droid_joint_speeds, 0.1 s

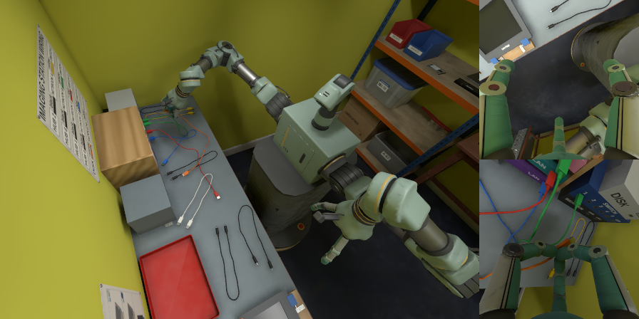R joints 137 72 -126 115 -138 106 -77, 474 -488 949, 38 -34 -86, -19 -94 28, 1, tips 0 -11 133, 3 2 131, -9 6 132. L joints 155 63 -104 114 -113 160 -101, 270 334 1126, 0 0 -100, 0 -100 0, 142, tips 0 82 147, 71 -41 147, -71 -41 147. Torso joints 220. Base. Camera 630 328 1714, -34 -45 -82, -86 49 9

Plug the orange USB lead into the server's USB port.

[0.11, 0.35, 0.08, -0.70, 0.38, -0.41, -1.49, 1.00, 0.000, 0.000, 0.000, 0.000, 0.000, 0.000, 0.000, 0.000, 0.000, 0.00, 0.00, 0.00, 0.00, 0.00, 0.00, 0.00, 0.00, 0.000, 0.000, 0.000, 0.000, 0.000, 0.000, 0.000, 0.000, 0.000, 0.000, 0.000, 0.000, 0.00]
